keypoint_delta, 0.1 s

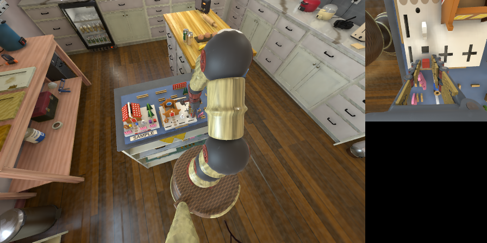R 75 779 515, 0 100 1, -30 -1 95, 30. Base. Camera 836, 0 87 50, 100 0 0

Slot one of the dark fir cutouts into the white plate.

R500495500 B500500500
